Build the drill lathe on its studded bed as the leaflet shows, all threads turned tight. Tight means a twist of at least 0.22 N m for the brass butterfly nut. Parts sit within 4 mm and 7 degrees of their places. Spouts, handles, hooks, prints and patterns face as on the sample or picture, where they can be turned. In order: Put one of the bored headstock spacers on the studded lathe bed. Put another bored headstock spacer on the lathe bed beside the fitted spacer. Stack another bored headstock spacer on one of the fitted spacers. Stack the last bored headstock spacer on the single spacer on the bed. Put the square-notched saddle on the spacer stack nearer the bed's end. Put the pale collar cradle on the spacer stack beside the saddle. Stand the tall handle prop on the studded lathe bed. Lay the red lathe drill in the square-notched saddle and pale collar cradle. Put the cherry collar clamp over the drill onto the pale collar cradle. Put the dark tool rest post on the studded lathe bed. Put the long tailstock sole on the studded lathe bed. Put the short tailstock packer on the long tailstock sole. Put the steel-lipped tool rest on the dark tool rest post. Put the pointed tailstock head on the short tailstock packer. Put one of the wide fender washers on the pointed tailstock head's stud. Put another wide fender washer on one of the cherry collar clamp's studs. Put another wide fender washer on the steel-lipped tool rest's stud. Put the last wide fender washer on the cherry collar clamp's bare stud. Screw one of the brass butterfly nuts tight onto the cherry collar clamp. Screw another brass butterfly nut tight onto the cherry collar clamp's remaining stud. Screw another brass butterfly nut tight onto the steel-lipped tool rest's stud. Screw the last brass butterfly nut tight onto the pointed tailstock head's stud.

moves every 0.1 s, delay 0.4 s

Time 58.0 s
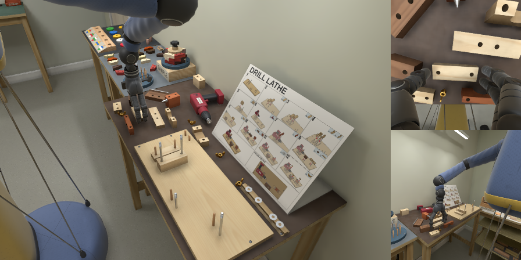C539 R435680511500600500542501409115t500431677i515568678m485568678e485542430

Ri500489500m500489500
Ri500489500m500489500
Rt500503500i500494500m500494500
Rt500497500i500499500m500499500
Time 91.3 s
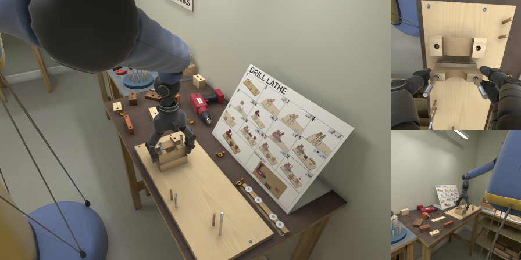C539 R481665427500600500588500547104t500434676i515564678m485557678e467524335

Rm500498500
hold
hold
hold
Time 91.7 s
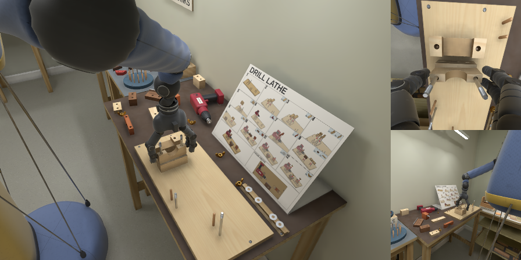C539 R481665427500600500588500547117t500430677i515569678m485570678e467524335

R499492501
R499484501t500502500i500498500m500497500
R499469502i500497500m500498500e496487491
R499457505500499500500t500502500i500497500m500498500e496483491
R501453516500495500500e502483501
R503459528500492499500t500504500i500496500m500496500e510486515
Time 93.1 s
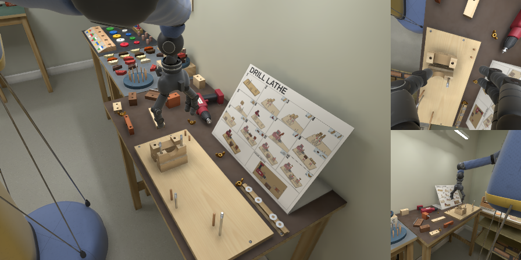C539 R486640455503600502571497570101t500437676i515559678m485561678e478513355

R507499556500484497500t500502500m500495500
R508498557500483497500t500503500
R508498557500483497500t500504500
R507498556501483497500t500504500e506500550
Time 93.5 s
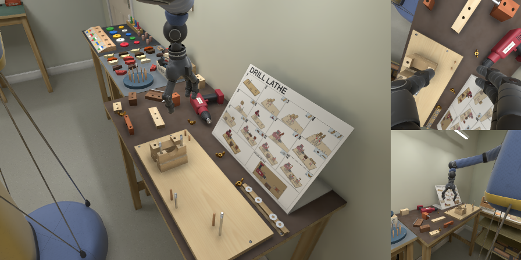C539 R489640479505600503552495585091t500441676i515554678m485556678e485512377

R507498556501483497500t500502500i500498500m500498500e503497551
R507498556500483497500t500505500i500496500m500495500
R507499555499484497500t500501500i500500501m500499500
R508496557500484497500i500501500m500501500
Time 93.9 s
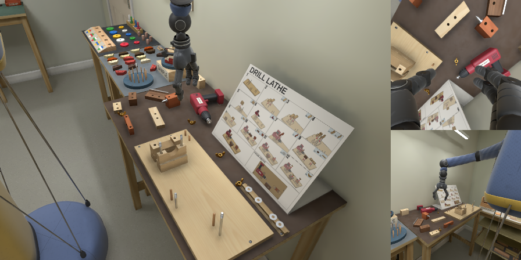C539 R493640500507600503532494594086t500444676i515552678m485553678e489512400

R507499556500483497500e495500553
R507499556500483497500e493498553
R508498556500483497500e491498552
R507499556499484497500
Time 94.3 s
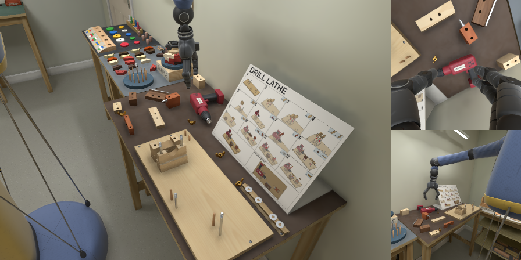C539 R497639523510599505508494599080t500448676i515550678m485550678e489511423

R508498556499484496500
R507501556500484496500
R508509553500484496500
R507519548499486497500
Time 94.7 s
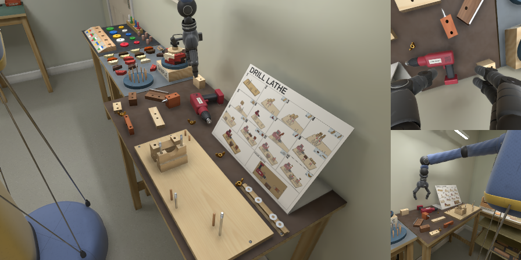C539 R500640547511599506483496599082t500447676i515551678m485552678e485510446

R505531538500489497500e480522545
R502540526500492498500
R501540514501495498500
R499536505
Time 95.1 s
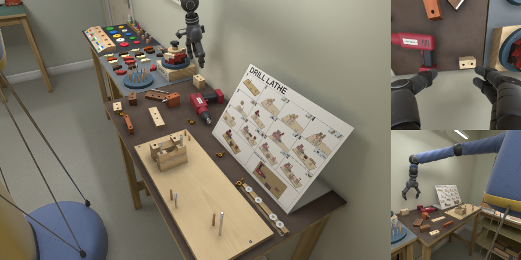C539 R504642570514599507461498592082t500447676i515551678m485552678e477514468

R500526499
R499518498
R498509500
hold
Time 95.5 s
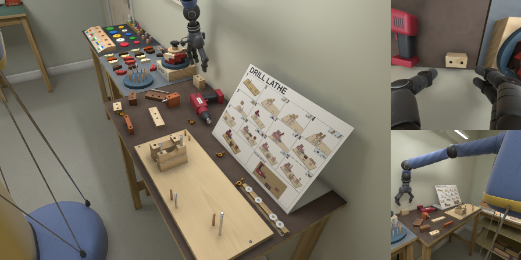C539 R506658580515599508452500588082t500447676i515552678m485552678e472524478

hold
R499499499
R499499499
hold
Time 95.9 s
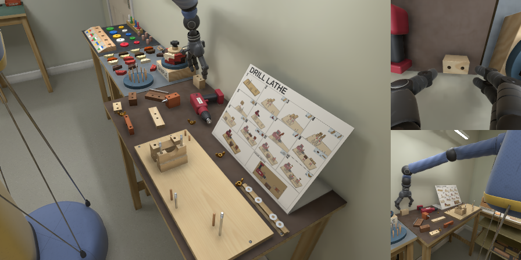C539 R505665580515598509452499588082t500447676i515552678m485552678e471528478

hold
R498502500
R498507499
R498514498499500499500
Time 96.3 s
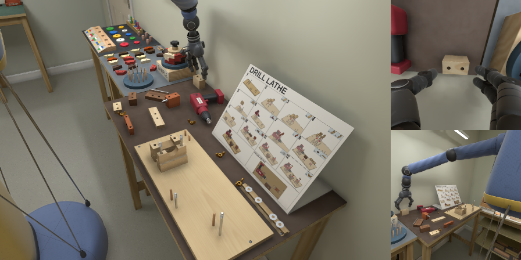C539 R506665580515598509452499588082t500447676i515552678m485552678e471528478

R499518498
R498519499e492514509
R499515500e493512506
R499507501
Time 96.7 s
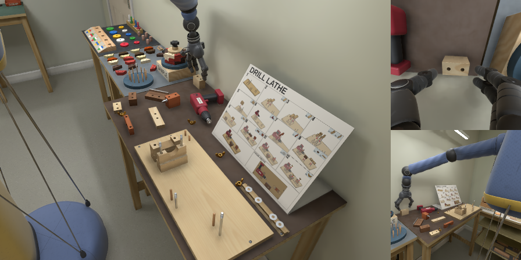C539 R505668580515598509452500588082t500447676i515552678m485552678e470530479

R498503500
R498500500
Rt500504500i500496500m500496500
Rt500512500i500488500m500488500
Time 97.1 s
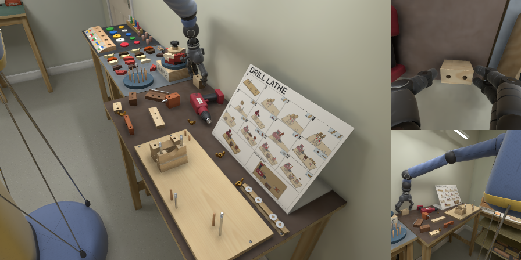C539 R506675579516598508452500588082t500447676i515552678m485552678e469534481

Rt500512500i500488500
Rt500502500i500499500m500499500
Rt500506499i500496499m500496499
Rt500515497i500489498m500489498
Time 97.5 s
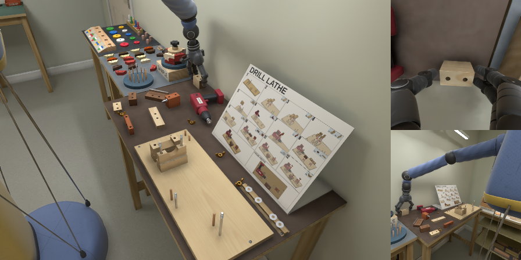C539 R506676579516598508452500588079t500448676i515550678m485550678e469535481

Rt500524495i500481497m500481497
Ri500482497m500482497
Rt500525494i500480496m500480496
hold
hold
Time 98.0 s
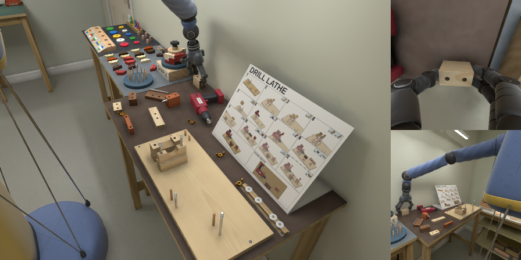C539 R506676579516598508452500588063t500457676i515543678m485543678e469535481

R498493500
R498486500
R499474499
R499464495
R498458484e514473480
R496460472e517469470
R494466459
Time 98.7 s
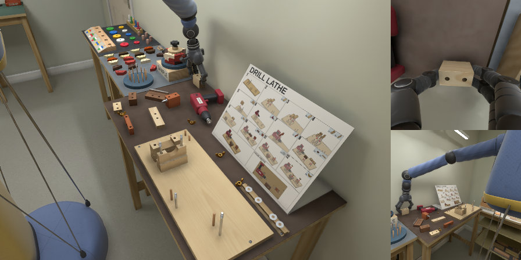C539 R505673579516598508452500588063t500457676i515542678m485543678e470531479

R493473451
R493483446
R493490444e516488450
R492495444e514491450
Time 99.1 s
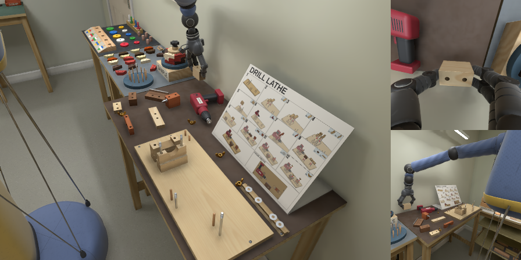C539 R505657571517598509452500588063t500457676i515542678m485543678e478518466

R492498443
R492500443
R492500443
R492499444e505494451
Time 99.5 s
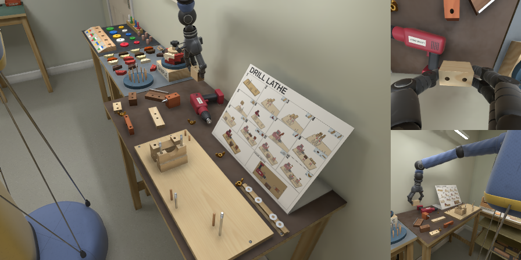C539 R502650549517598509452500588063t500457676i515542678m485543678e485512444

R492498444e503492449
R492498444e502497450
R493498444e499497447
R492501444e497498447
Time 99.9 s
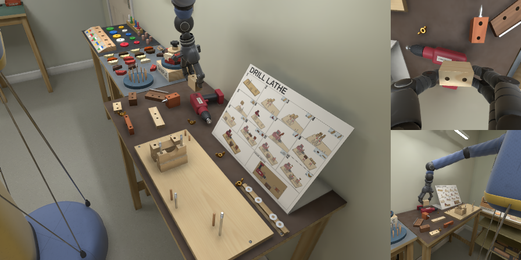C539 R499650522517598509452500588063t500457676i515542678m485543678e489510422

R492500444e495500446
R493496446500500501500e493498446
R492501445e491504446
R493504450
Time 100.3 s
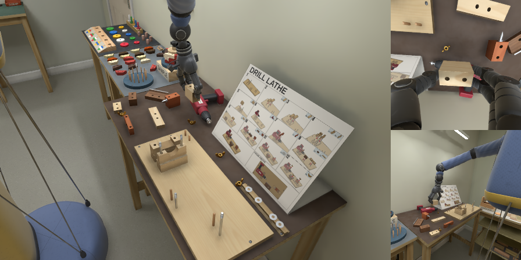C539 R497651498516598509452500588063t500457676i515542678m485543678e489508399

R494507456e488521449
R494512468e491522462
R496516478e494516478
R498514491
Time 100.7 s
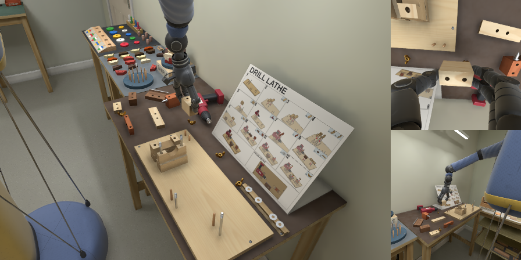C539 R494651478516598509452500588063t500457676i515542678m485543678e485508377

R498513497
R499508500
R498506500
R498502500
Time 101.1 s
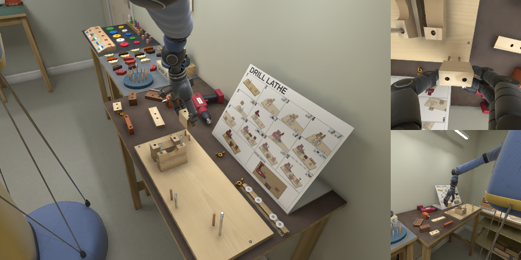C539 R493657465515598509452500588063t500457676i515542678m485543678e482515366

R498500500
hold
hold
R499499500
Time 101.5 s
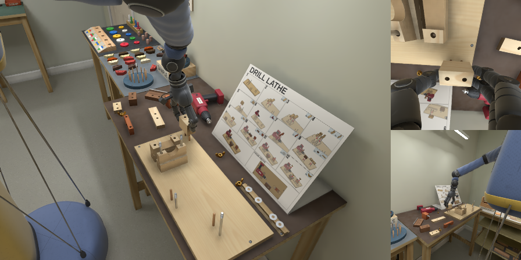C539 R493661465515598508452500588063t500457676i515542678m485543678e482517367

R498501500
R498503500499501500500
R498504500
R498505500
R498506500
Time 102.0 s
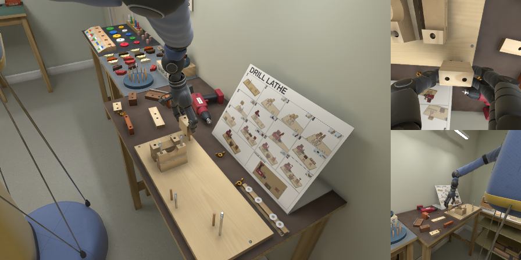C539 R493661465515598508452500588063t500457676i515542678m485543678e482517367

R498507500
R499508500
R499509500e501504503
R498509500
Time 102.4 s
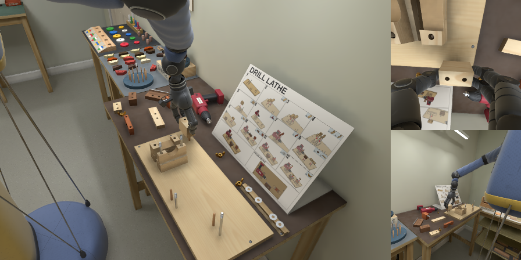C539 R493664465515599507453501588063t500457676i515542678m485543678e483518368

R498508501
R498507500
R498504500
R498502500
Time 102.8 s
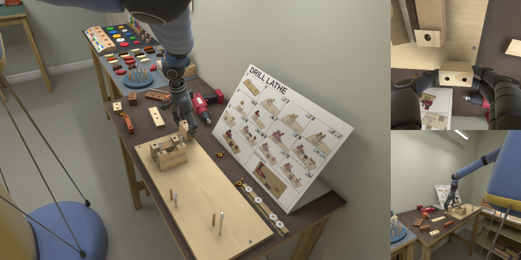C539 R493669465515599507453501588063t500457676i515542678m485543678e483520370

hold
hold
hold
Rt500513498i500490499m500490499
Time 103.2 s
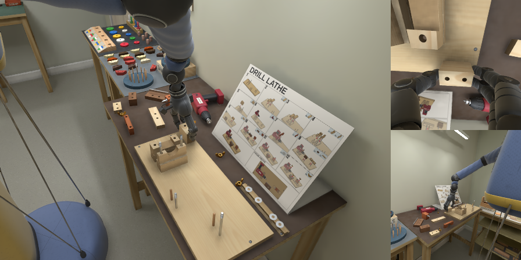C539 R493671465515599507453501588063t500457676i515542678m485543678e483522370

Rt500501500i500499500m500499500
Rt500498500i500501500m500501500
Rt500497500i500503500m500503500
Rt500497500i500504500m500504500
Rt500494500i500506500m500506500
hold
Ri500503500m500503500
Rt500499500
hold
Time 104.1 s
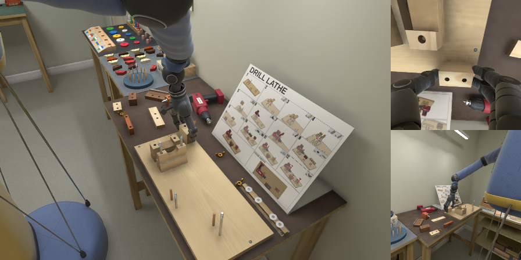C539 R493672465515599507453501588070t500453676i515546678m485546678e483522370

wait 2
R499494500
R499487501t500501500i500499500m500499500
R499475501t500504500i500497500m500497500
R499466503500498500500e498483493
R500466509499495500500t500505500i500496500m500496500e501482501
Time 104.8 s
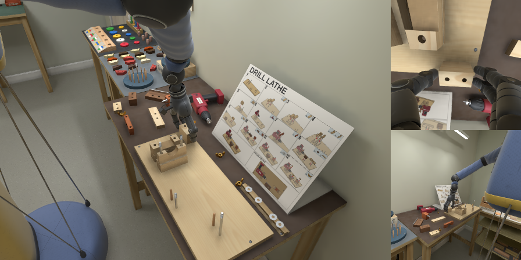C539 R493671465515599507453501588078t500449676i515550678m485550678e483522370

R502472515498490500500t500512498i500490499m500490499e504483511
R503484523496486500500t500504500i500497500m500497500
R506490528496483501500t500498500i500500501m500500501
R505497531496481501500t500494501
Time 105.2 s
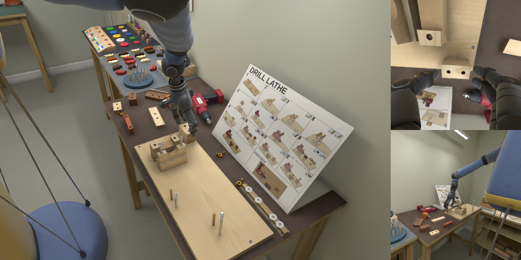C539 R493661465516598508451501587073t500452676i515547678m485547678e483515368

R506498531496480501500i500502500m500502500
R504498531497480501500
R505498530497480501500
R505498530497480501500e505496537
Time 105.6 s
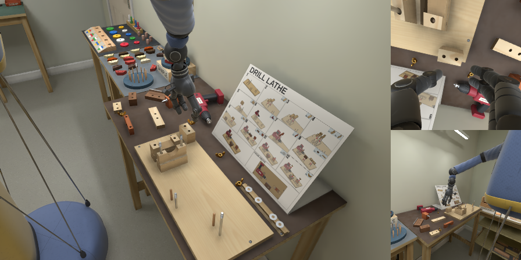C539 R495655475513599507434504575065t500456676i515544678m485544678e486511380

R505498531497480501500e504494537
R505498531498480501500e503500532
R505499530498481501500e501514526
R506498530498481501500e501513528
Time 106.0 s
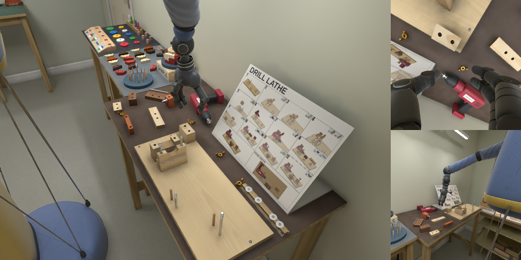C539 R498655488510599505415506552069t500454676i515545678m485545678e488510395

R504501530498480501500
R506496532498480501500
R504499531498480501500
R505498531499481501500
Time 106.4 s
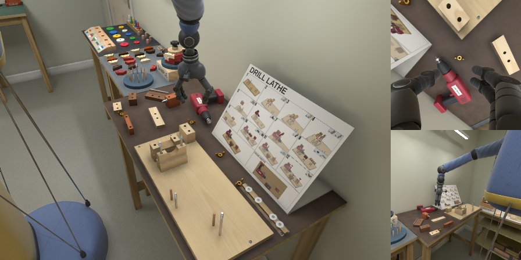C539 R500656502506600503403505522069t500454676i515545678m485545678e489512408

R505500529499481502500
R504505525499483502500
R503510521499486501500
R502514514500491500500e497508523
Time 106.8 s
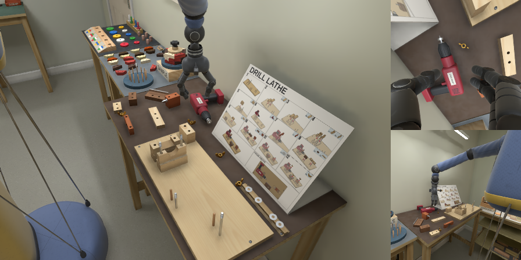C539 R503655514503600502400503496069t500454676i515545678m485545678e489511422

R500514509500495500500e498509518
R499511503
R498508501
R499504500
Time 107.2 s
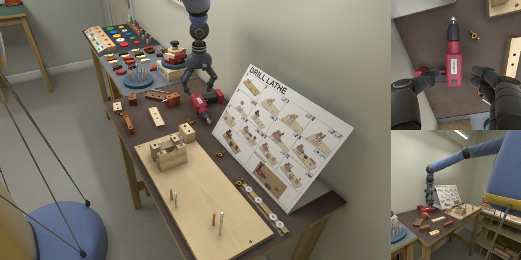C539 R505659524500600501404500473069t500454676i515545678m485545678e487513434

R498503501
hold
hold
R499498500
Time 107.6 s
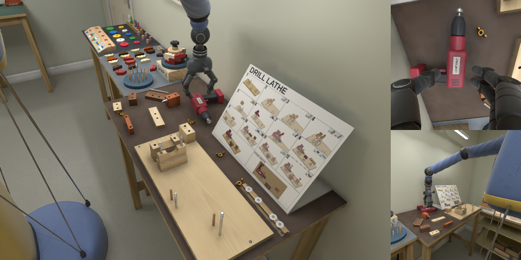C539 R505664525500600501404500471069t500454676i515545678m485545678e487515436

hold
hold
hold
R499502500500499499500
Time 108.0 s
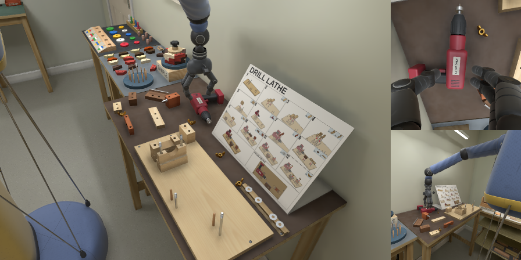C539 R505664525500600501404500471069t500454676i515545678m485545678e487516436

R499507500
R498514500
R499518500
R499520499
R498518499
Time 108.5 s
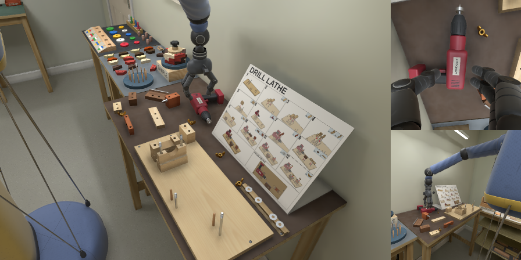C539 R505666525501600501405501470069t500454676i515545678m485545678e487516437

R499512500
R498506500
hold
R498500501
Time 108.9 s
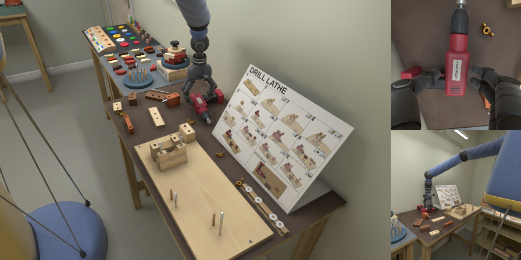C539 R505673525500600500405501470069t500454676i515545678m485545678e486522438

hold
Rt500508500i500492500m500492500
Rt500512500i500488500m500488500
Rt500512500i500488500m500488500
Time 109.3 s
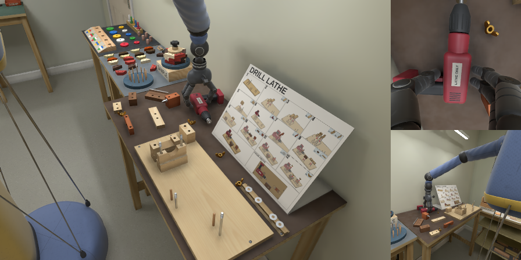C539 R505676525501600501405501470069t500453676i515545678m485545678e486524438

Rt500502500i500499500m500499500
Rt500507498i500495499m500495499
Rt500516495i500488497m500488497
Rt500522494i500484496m500484496
Rt500520494
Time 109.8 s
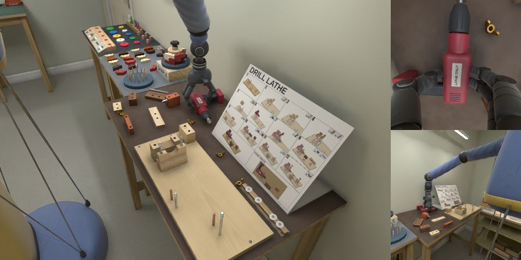C539 R505676525501600501405501470052t500462677i515536678m485536678e486524439

Rt500523493i500481495m500481495
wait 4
R499497500
hold
hold
R499492500
R498486500
R498474499
R497463496e503476492
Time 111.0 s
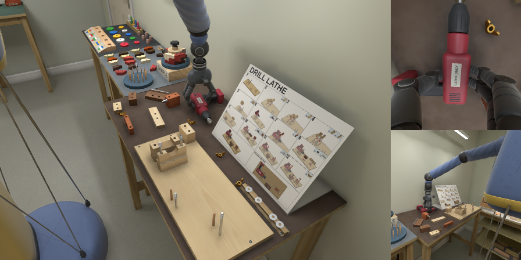C539 R505676525501600501405501470049t500464676i515535678m485536678e486524439

R494454486500499499500
R488454475500498499500
R484458465500497500500
R482462459500497500500
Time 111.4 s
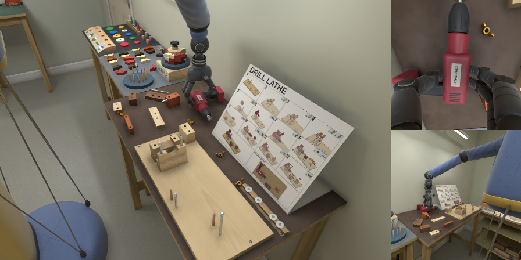C539 R505668524500600501405501470049t500463676i515535678m485535678e487518436

R481464456500497500500
R480465456500497500500e499477454
R479466456500497500500e497479454
R479468455499497500500
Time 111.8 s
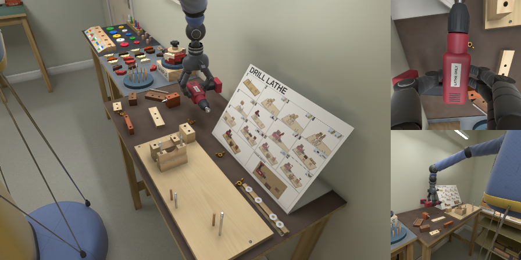C539 R499650508501600501406501466049t500463676i515535678m485535678e489505419

R478474452499496501500e494499443
R478480450500496501500e492507440
R477488447500497500500e490506443
R477493448500497500500e487511442
